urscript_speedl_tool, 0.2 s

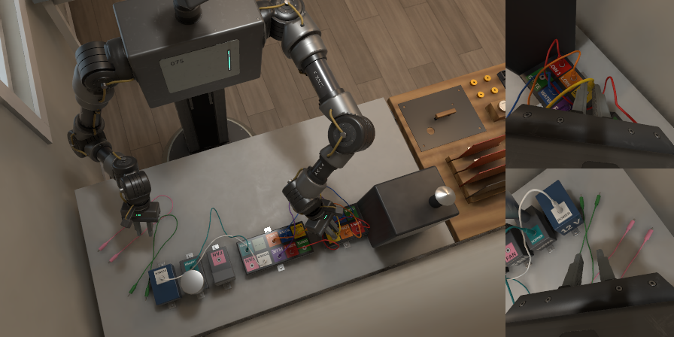R -321 1365 256, -2 87 -50, -100 0 3, 26. L 305 1382 259, 58 72 -39, -54 -2 -84, 11. Base. Camera 1489, 2 94 33, 100 -2 0

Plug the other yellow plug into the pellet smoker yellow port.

speedl(in_tool([0.000, 0.001, -0.003, 0.00, 0.00, 0.00]), a=5) # right
rq_move(195) # right
speedl(in_tool([-0.063, 0.001, 0.061, 0.00, 0.04, 0.04]), a=5) # left
rq_move(255) # left
set_base([0.000, 0.000, 0.00])
